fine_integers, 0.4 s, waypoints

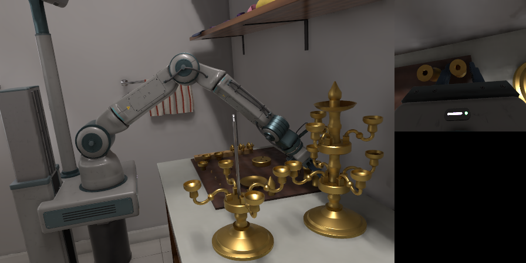R 783 -173 55, 63 -7 -77, -12 -99 -1, 44. Base. Camera 209 -1083 479, 18 96 -23, 97 -21 -10
78287,-17257,5518,29198,-1806,10514,4394,0,0,0

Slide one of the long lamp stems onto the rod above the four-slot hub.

78350,-17259,4960,29197,-1807,10518,4394,0,0,1
